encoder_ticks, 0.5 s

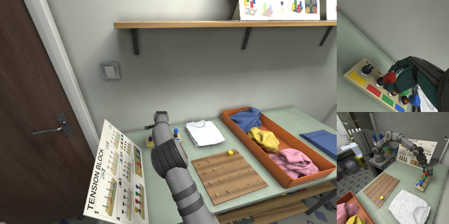R joints -22 50 -34 68 30 34 -5, 671 16 888, -2 0 -100, 99 -14 -2, 27, tips 12 20 105, 21 59 105, 5 60 105. Torso joints 490. Base. Camera 25 135 1482, 80 -22 -56, -27 -96 0
1800,2616,1667,2822,2384,2431,1992,27,12,20,105,21,59,105,5,60,105,490,0,0,2048

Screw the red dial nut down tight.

2126,2710,2041,2566,2453,2695,1285,27,12,20,105,21,60,105,5,59,105,490,0,0,2048
